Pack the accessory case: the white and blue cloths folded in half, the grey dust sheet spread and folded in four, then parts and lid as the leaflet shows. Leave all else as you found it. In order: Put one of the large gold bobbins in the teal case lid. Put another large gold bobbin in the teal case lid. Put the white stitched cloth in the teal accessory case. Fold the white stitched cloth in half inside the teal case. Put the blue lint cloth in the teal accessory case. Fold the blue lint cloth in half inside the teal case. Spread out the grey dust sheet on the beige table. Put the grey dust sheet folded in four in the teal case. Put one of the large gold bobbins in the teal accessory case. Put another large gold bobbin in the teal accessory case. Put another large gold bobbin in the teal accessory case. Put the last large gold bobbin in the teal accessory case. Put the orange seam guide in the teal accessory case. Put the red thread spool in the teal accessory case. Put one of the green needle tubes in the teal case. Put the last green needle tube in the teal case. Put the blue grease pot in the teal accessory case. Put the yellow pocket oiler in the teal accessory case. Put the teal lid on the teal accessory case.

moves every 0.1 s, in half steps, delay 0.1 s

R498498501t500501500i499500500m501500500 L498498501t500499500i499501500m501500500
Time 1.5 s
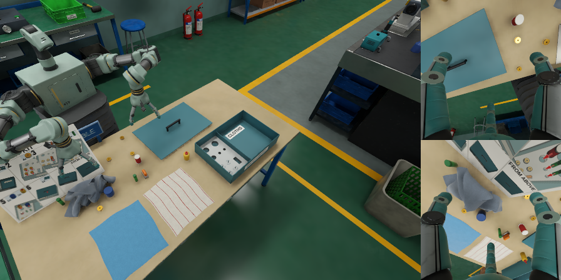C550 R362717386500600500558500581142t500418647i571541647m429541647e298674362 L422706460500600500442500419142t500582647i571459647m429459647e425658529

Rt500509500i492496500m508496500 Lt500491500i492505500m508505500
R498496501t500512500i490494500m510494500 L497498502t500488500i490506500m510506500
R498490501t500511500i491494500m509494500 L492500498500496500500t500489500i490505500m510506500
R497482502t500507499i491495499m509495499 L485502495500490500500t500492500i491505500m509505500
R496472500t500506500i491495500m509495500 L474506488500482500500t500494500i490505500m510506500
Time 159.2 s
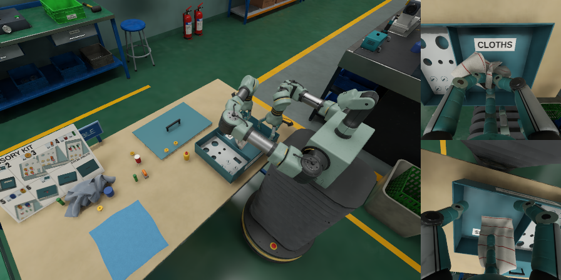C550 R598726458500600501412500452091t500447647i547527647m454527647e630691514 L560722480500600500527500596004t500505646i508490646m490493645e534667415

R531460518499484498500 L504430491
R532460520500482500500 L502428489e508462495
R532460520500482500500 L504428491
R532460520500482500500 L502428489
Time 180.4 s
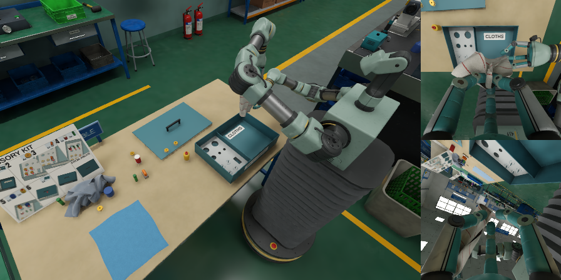C550 R572699483445531423581500442016t500485647i515509647m486508647e672700516 L560654476500600500527500596004t500504646i508491646m489494645e538609411

Rt500506500i495497500m505497500
Rt500506500i495497500m505497500
Rt500506499i494497499m506497499
Rt500508499i494496499m506496499
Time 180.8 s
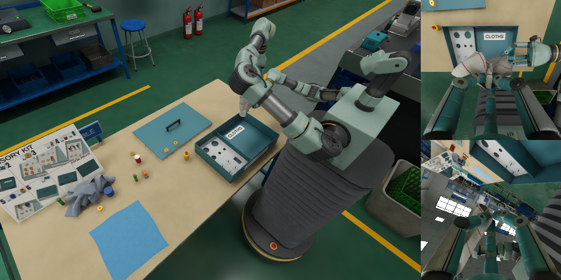C550 R572699483445531423581500442005t500491648i510506648m491506648e672700516 L560654476500600500527500596004t500504646i508491646m489494645e538609411

Rt500503498i493495498m507495498
Ri493494498m502497498
Ri492494498
Rt500510496i491494495m509493495
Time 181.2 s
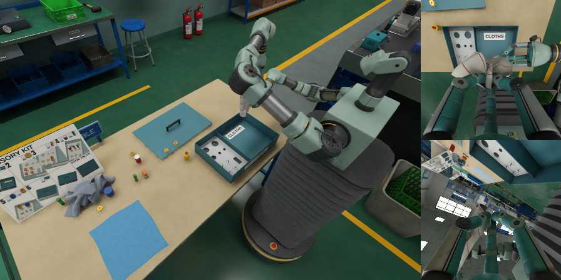C550 R572699483445531423581500442001t500491648i507505649m494505648e672700516 L560654476500600500527500596004t500504646i508491646m489494645e538609411

Rt500521489i478486483m523486484
Rt500531480i468480468m533480470
Rt500533476i466478463m535478464
Ri466478464
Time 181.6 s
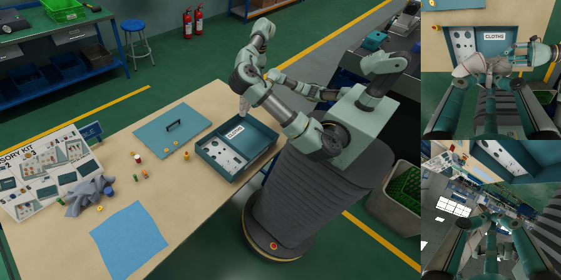C550 R572699483445531423581500442000t500492648i504505648m495504647e672700516 L560654476500600500527500596004t500504646i508491646m489494645e538609411

Ri466480466
Ri466479466m535479466
hold
Rm534479466
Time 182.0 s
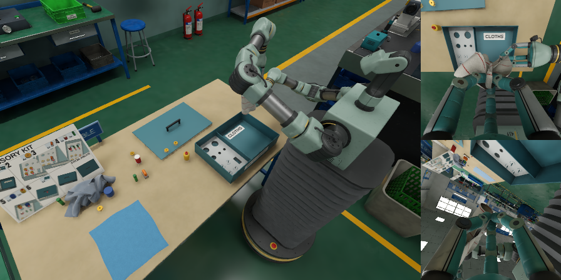C550 R573699484444531423581501442000t500493647i505504647m496504647e672699516 L560654477500600500527500596004t500504646i508491646m489494645e538609411

Rt500532477m535479465 L500498496
hold
hold
hold
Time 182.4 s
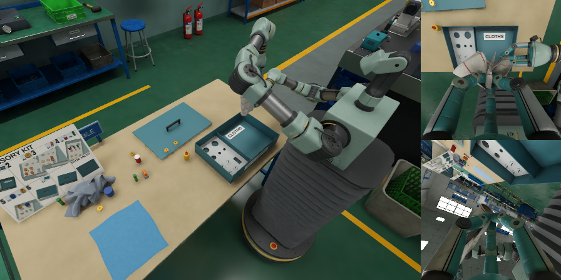C550 R572699484444530423581500441000t500493648i505505647m495503647e672700516 L560654477500600500527500596003t500504646i508491646m489494645e538610411

hold
hold
hold
R501496497i467479468m536479464
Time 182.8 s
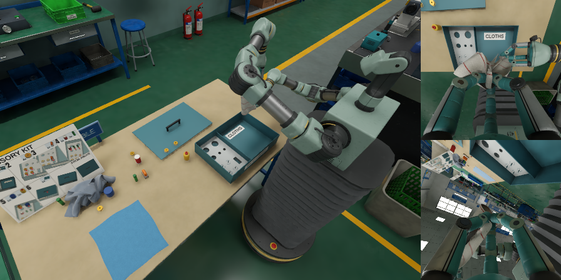C550 R572699483444531423581501441000t500492648i504504646m495503648e672700516 L560654476500600500527500596003t500504646i508491646m489494645e538609411

hold
hold
hold
hold
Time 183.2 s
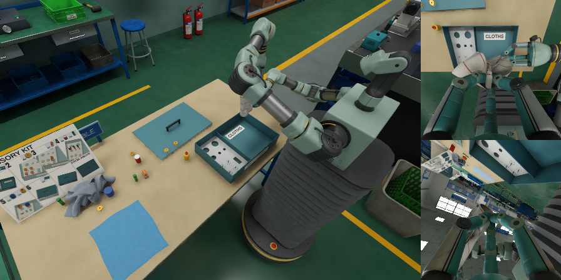C550 R572699483445531423581500442000t500492648i504504646m494503648e672700516 L560654476500600500527500596003t500504646i508491646m489494645e538609411

hold
hold
hold
hold
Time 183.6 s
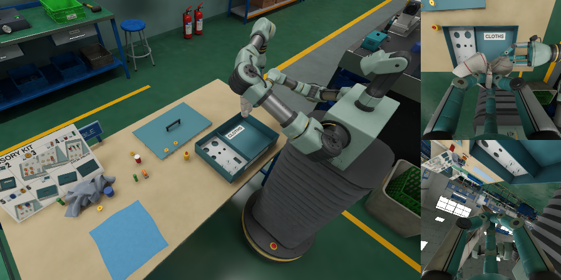C550 R572699483445531423581500442000t500492648i504504646m494503648e672700516 L560654476500600500527500596003t500504646i508491646m489494645e538609411

hold
hold
hold
hold
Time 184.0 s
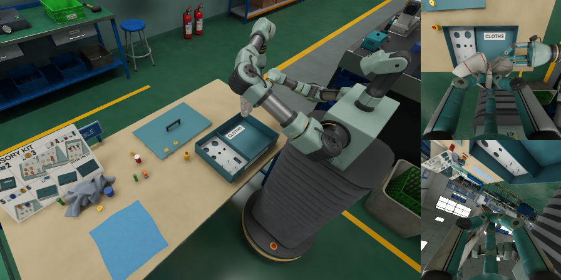C550 R572699483445531423581500442000t500492648i504504646m494503648e672700516 L560654476500600500527500596003t500504646i508491646m489494645e538609411

hold
hold
hold
hold
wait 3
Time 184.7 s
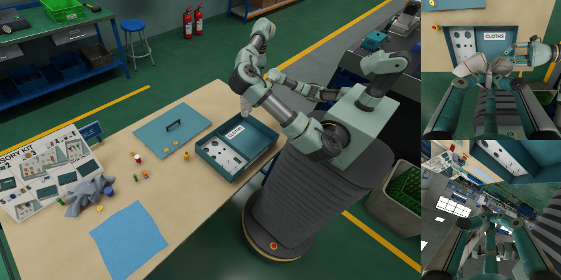C550 R572699483445531423581500442000t500492648i503504645m494503648e672700516 L560654476500600500527500596003t500504646i508491646m489494645e538609411

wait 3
R503494498
R508488502503502498500 L500498496503496501500
R513478506507502496500 L497500492503494501500
R519468511512504492500 L494500487500488500500
R523460514515504490500 L495502484500486500500
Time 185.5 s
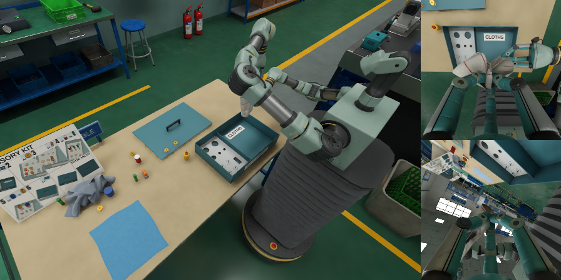C550 R573697484444533424581500441000t500492648i503504645m494503648e672699517 L560654476500600501525499597003t500504646i508491646m489494645e538610410

R527454516517506489500 L494502483500484500500
R528450518517506486500 L494502483500482500500
R528448518517504486500 L491502482500482500500
R525446517519504485500 L490504480500482500500
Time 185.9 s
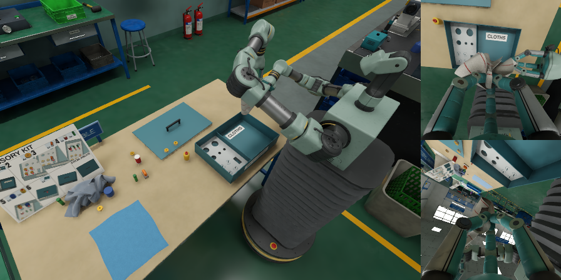C550 R578690487445544429579500439000t500492648i503504645m494503648e675692522 L558655474500600500516500599003t500504646i508491646m489494645e536611408

R520444513521504484500 L490504480500482500500
R516442511523506483500 L489506479500482500500
R514440507521504482500e477428524 L489506479500482500500
R514438507521504482500e475428521 L489506476500482500500
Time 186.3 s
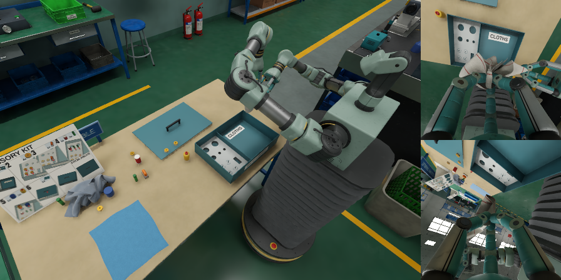C550 R581682491448557437577500436000t500492648i504504646m494503648e675681527 L556656471500600500505500600003t500504646i508491646m489493645e534612406

R513438506523504480500 L490506478500482500500
R510438505524506482500 L490506478500482500500
R507438503524506482500 L490508480500482500500
R506438501523506480500 L490506480500482500500
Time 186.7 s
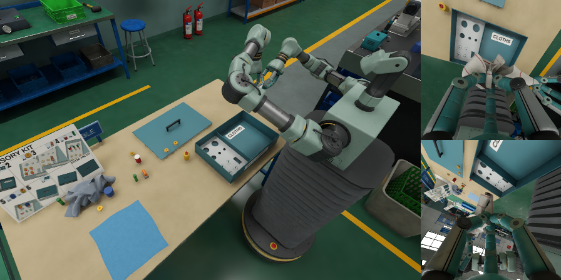C550 R583672492453570446575500434000t500492648i504504646m494503648e672668531 L554657468500600500495500600003t500504646i508491646m489493645e532613403

R502438496524506478500 L490506480500482500500
R498436494525508477500 L492506479500482500500
R497438492525508477500 L492508479500482500500
R497440492525508479500 L493506481500484500500
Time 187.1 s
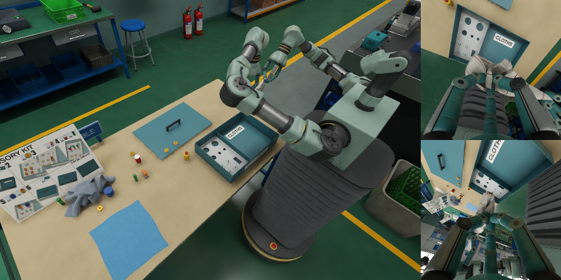C550 R584663493461582458573500431000t500492648i504504646m494503648e666653532 L552659465500600500484500599003t500504646i508491646m489493645e530615400

R499448491520506483500 L495504484500486500500
R498458494516504488500 L497502488500490500500
R500472496511502491500 L499502491500492500500
hold
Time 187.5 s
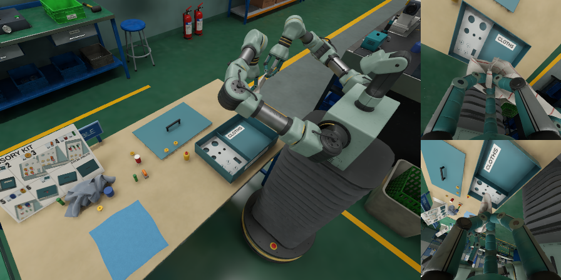C550 R583655492468590469570500429000t500492648i504504646m494503648e660638530 L551660463500600501476499597003t500504646i508491646m489493645e529616398

hold
hold
hold
hold
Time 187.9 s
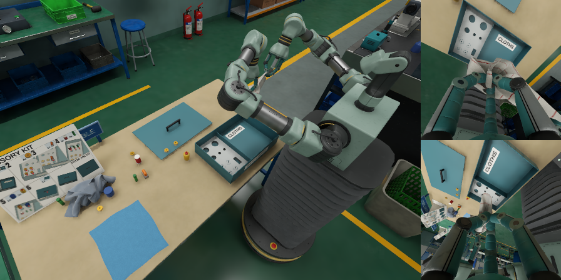C550 R583654492470591471570500429000t500492648i504504646m494503648e658635529 L551660462500600501475499597003t500504646i508491646m489493645e528617397

R503496498
R504496500
hold
hold
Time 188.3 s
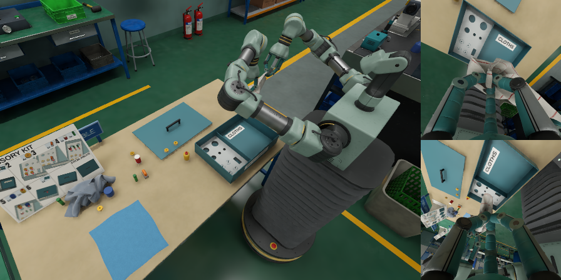C550 R583654492470591471570500429000t500492648i504504646m494503648e658635529 L551660462500600500475500597003t500504646i508491646m489493645e528617397

hold
hold
hold
hold
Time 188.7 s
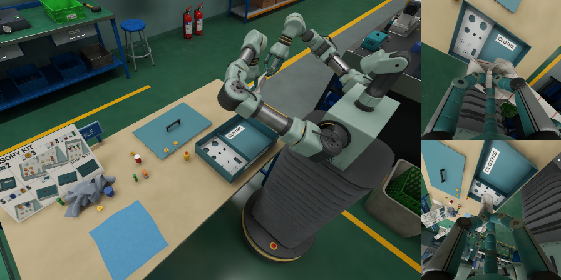C550 R583654492470591471570500429000t500492648i504504646m494503648e659635529 L551660462500600500475500597003t500504646i508491646m489493645e528617397

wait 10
L502500499502498499500
R502496496502502499500 L504508500502494496500
R500494493505502497500 L506516501505488492500
R498492489507500493500 L508528502507482488500
R497490488509500492500 L508536502510478486500
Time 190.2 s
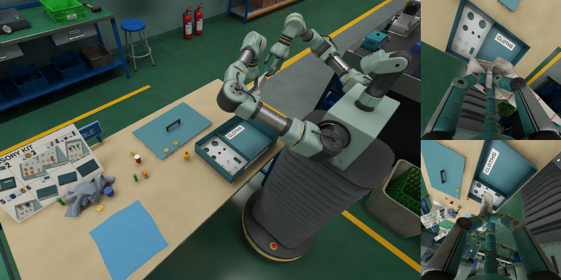C550 R583654492470591472570501428000t500492648i504504646m494503648e658635529 L552662463503600502471499596003t500504646i508491646m489493645e528618397

R496490486510500489500 L511542502512474485500
R496490486511500491500 L511544502513472482500
R496490486511500491500 L514544503513470482500
R497490488511500491500 L514544503513472482500
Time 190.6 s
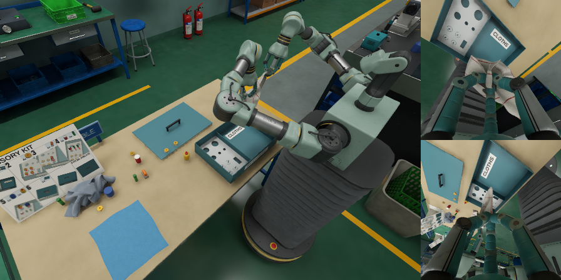C550 R582653490476594477570501429000t500492648i504504646m494503648e655630527 L553669464511599509457496590003t500504646i508491646m489493645e524628395

R498490489509500492500 L512536504512476485500
R499492491507500493500 L509528504509482487500e492554491
L508518502506488491500e496540498
hold
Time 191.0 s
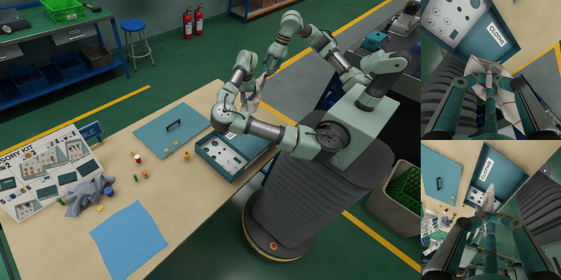C550 R581652489481596482570501429000t500492648i504504646m494503648e652625525 L555675465518597517445495583003t500504646i508491646m490493645e522638392

L504502500
hold
R503496498
hold
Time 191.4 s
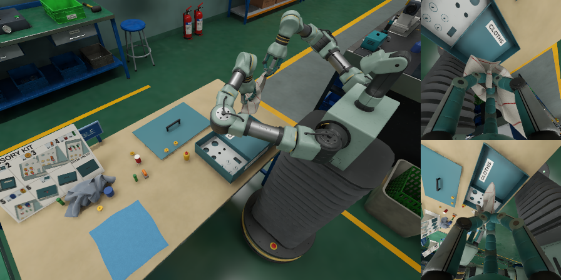C550 R581652489481597482570501429000t500492648i504504646m494503648e651624524 L555676465519597518443495582003t500504646i508491646m490493645e522641391

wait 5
Lt500475481i470522472m530518474
Lt500490491i484514486m517511487
Lt500516499i508500498m494498498
Lt500529501i522492501m481489502
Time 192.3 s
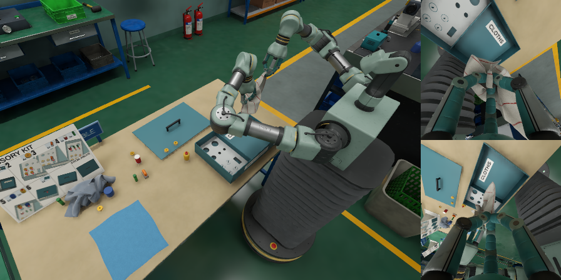C550 R581651489481597482570501429000t500492648i504504646m494503648e651624524 L555676465519597518443495582004t500507645i507492645m489494644e522641391

Lt500529502i526489502m478486503
Lm482489502
Lt500505500i507496501m493496501
Lm499499500
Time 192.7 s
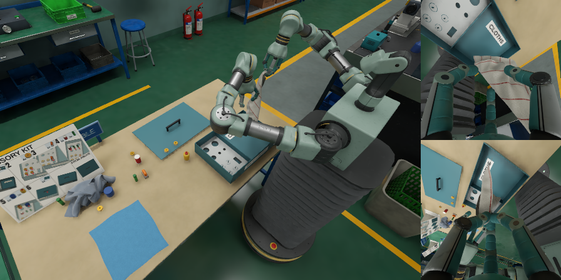C550 R581651489481597482570501429000t500492648i504504646m494503648e651624524 L555677465519597518443495582056t500537646i532483646m469482646e522641391

Li499500500
hold
hold
L501496497
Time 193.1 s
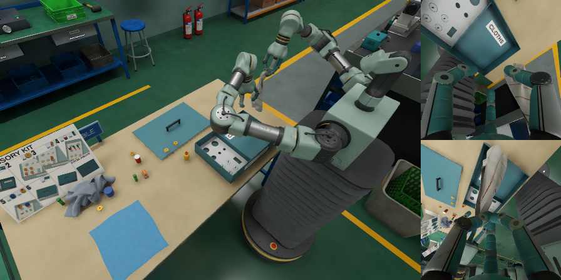C550 R581651489481597482570501429000t500492648i504504646m494503648e651624524 L555677465519597518443495582056t500536646i531482646m469482646e522641391

hold
hold
hold
hold
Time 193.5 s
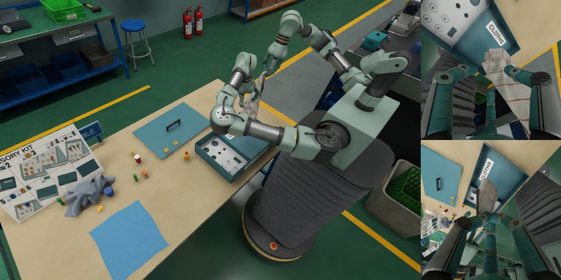C550 R581651489481597482570501429000t500492648i504504646m494503648e651624524 L555676465519597518443495582056t500536646i531482646m469482646e522641391

L501496497
hold
L500496496502498499500
L497496492502496496500
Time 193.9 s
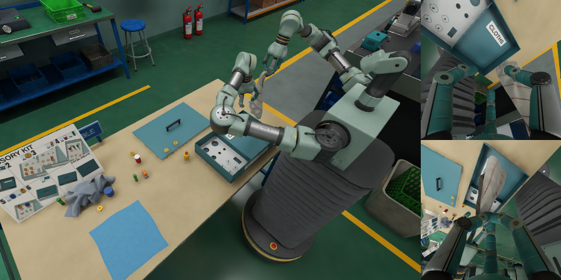C550 R581651489481597482570501429000t500492648i504504646m494503648e651624524 L555676465519597518443495582056t500536646i531482646m469482646e522641391

L491498487503492493500
L484498479506488487500
L475500471509482480500
L467500464510478475500
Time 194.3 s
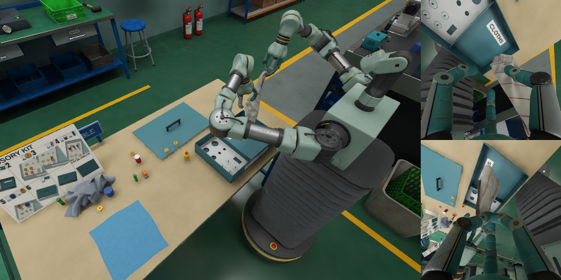C550 R581651489481597482570501429000t500492648i504504646m494503648e651624524 L553676463522595521439496579056t500536646i531482646m469482646e521643388

L465500460511474472500
L464500459512474471500
L465502460512474471500
L466506462512474471500
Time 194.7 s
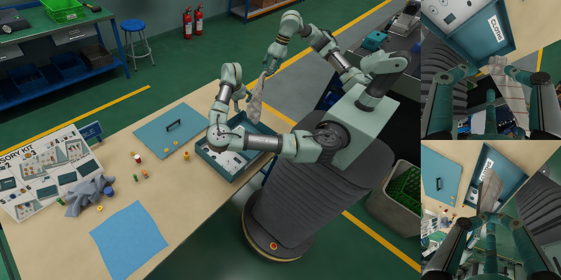C550 R581651488481597482570501429000t500492648i504504646m494503648e651624524 L547676457534589531428503570056t500536646i531482646m469482646e519650376

L471514466509474470500
L476526473507474470500
L480538477506474468500
L486548483503474467500
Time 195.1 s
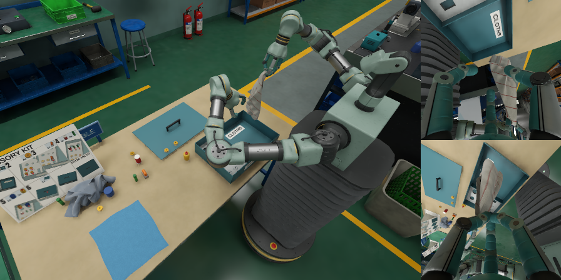C550 R581651488481597482570501429000t500492648i504504646m494503648e651624524 L542679452543580541420513558056t500536646i531482646m469482646e519657364

L490554485503474467500
L491556487503476467500
L491552487502478470500
L492544488502482473500
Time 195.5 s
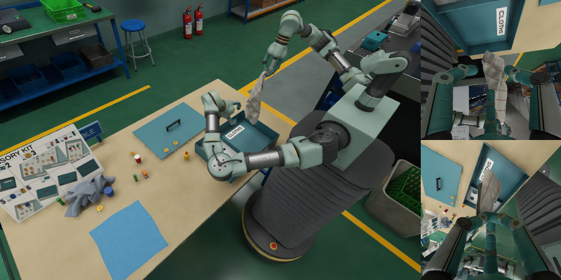C550 R581651488481597482570501429000t500492648i504504646m494503648e651624524 L539688449551570549416528547056t500536646i531482646m469482646e522666355

L496532493502486480500
L500520496500490488500
hold
hold
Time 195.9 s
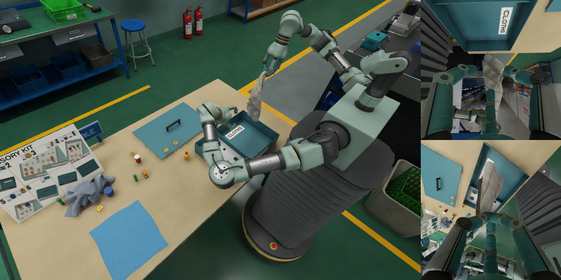C550 R581651488481597482570501429000t500492648i504504646m494503648e651624524 L538694448555564554416538540056t500536646i531482646m469482646e524672351

L504498500500500500500
hold
hold
hold
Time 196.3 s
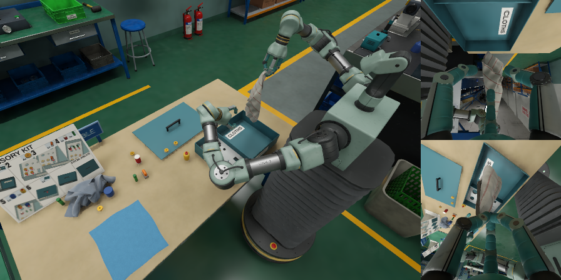C550 R581651489481597482570501429000t500492648i504504646m494503648e651624524 L538694448555564554416538540056t500536646i531482646m469482646e524672350

hold
hold
L504496502
hold
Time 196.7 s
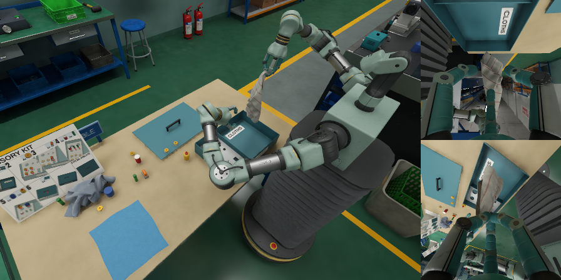C550 R581651488481597482570501429000t500492648i504504646m494503648e651624524 L538694448555564554416538540056t500536646i531482646m469482646e524672350

hold
hold
L504498500
hold
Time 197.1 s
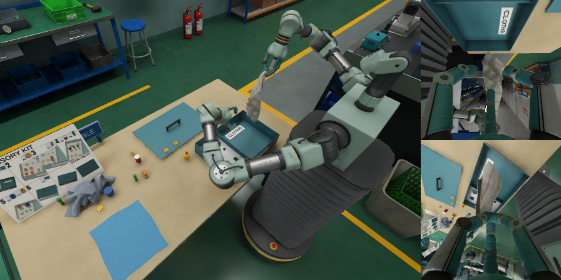C550 R581651488481597482570501429000t500492648i504504646m494503648e651624524 L538694449555564554416538540056t500536646i531482646m469482646e524672350

hold
hold
hold
hold
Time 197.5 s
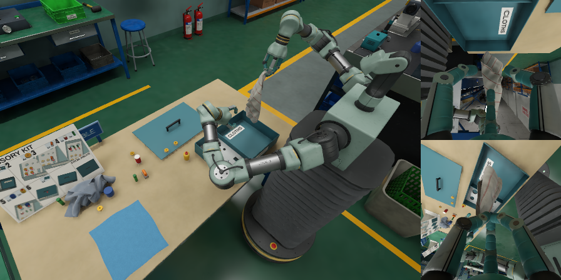C550 R581651488481597482570501429000t500492648i504504646m494503648e651624524 L538694449555564554416538540056t500536646i531482646m469482646e524672350

hold
hold
hold
hold
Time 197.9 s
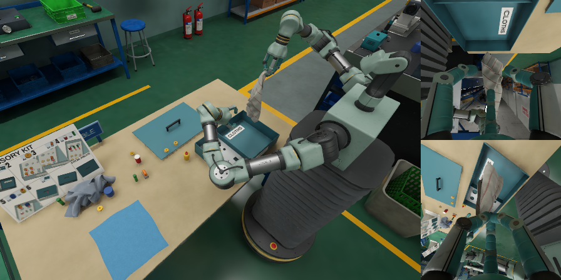C550 R581651488481597482570501429000t500492648i504504646m494503648e651624524 L538694449555564554416538540056t500536646i531482646m469482646e524672350

hold
hold
hold
hold
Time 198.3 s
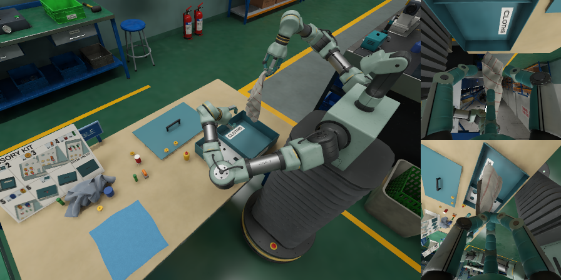C550 R581651488481597482570501429000t500492648i504504646m494503648e651624524 L538694449555564554416538540056t500536646i531482646m469482646e524672350

hold
hold
hold
hold
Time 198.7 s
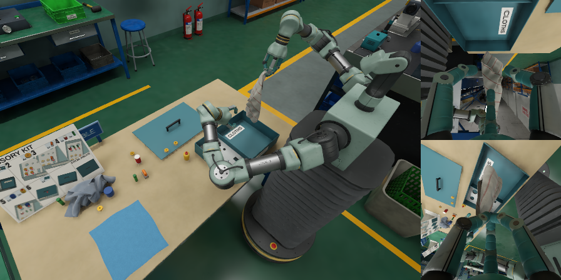C550 R581651488481597482570501429000t500492648i504504646m494503648e651624524 L538694449555564554416538540056t500536646i531482646m469482646e524672350

hold
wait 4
R503498501500498500500
R503498501502492499500 L506496501
R503498501504484500500
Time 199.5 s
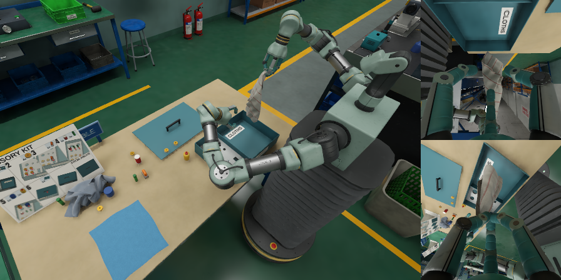C550 R581651488481597482570501429000t500492648i504504646m494503648e651624524 L538694449555564554416538540056t500536646i531482646m469482646e524672350

R500498500506476498500 L508496502502500499500
R498496501509468499500 L510498501
R498496501511462498500 L511498502
R498496501511458498500 L511498502
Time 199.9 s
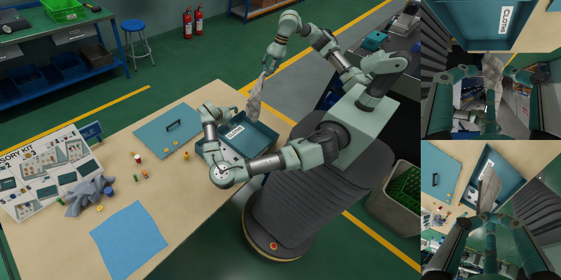C550 R581652489484597483578502438000t500492648i504504646m494503648e650622523 L539694449555564554417538540056t500536646i531482646m469482646e524672350

R498498501511458498500 L512496504
R498498501511458498500 L512496504502500499500
R498498501512458497500 L512496504
R498498501512458497500 L511498502
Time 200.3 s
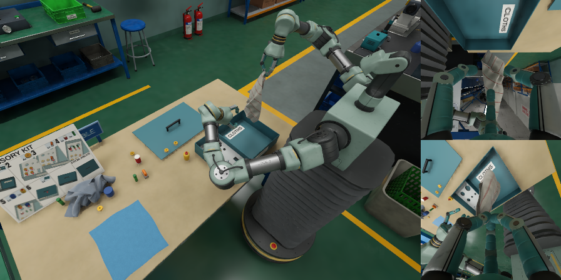C550 R580651489489598486591504458000t500492648i503504646m494503648e648618521 L540694449555563554417538540056t500536646i531482646m469482646e524673351

R498496501511458498500 L511498502
R498496501511458498500 L511498502
R499498503511458498500 L511498502502500499500
R499498503511460498500 L511498502
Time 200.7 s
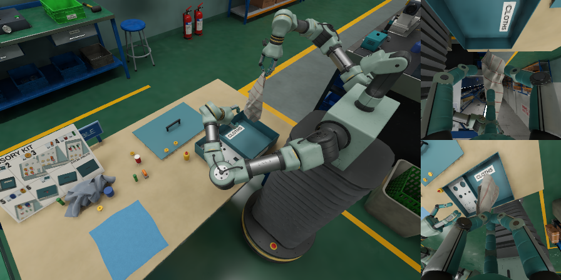C550 R579651489494599490598504482000t500492648i503504646m494503648e646614518 L542694450555563555417538540056t500536646i531482646m469482646e524673351

R498498501511460498500 L511498502
R498498501511458498500 L512496504
R498496501511458498500 L512496504
R498498501511458498500 L511496502502500499500
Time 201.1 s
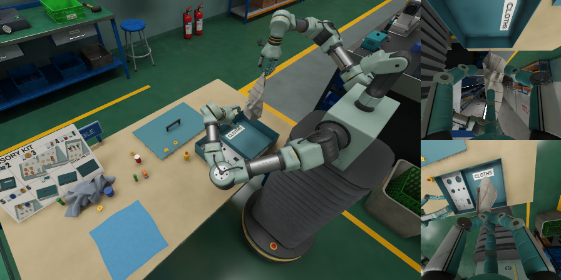C550 R578652490498600496600503506000t500492648i503504646m494503648e644610515 L543694450556562555417539540056t500536646i531482646m469482646e524674351

R498498501508458497500 L511498502
R500498500504458500500e489496490 L511498502
R500496500502456499500 L512498504
R501498502500456500500 L512496504
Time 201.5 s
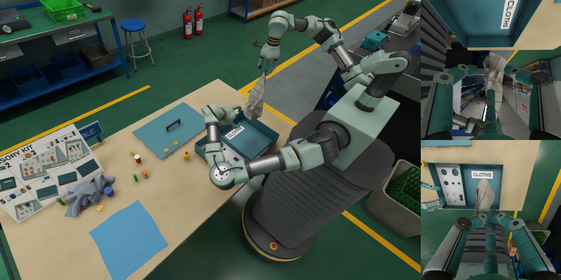C550 R577651490500600500595500530000t500492648i503504645m494503648e643607513 L544694451556561555417539541056t500536646i531482646m469482646e525675351

R499498503500456500500 L512496504502500499500
R499498503500458500500 L511496502
R498496501500458500500 L511496502
R500496500501458502500 L511496502
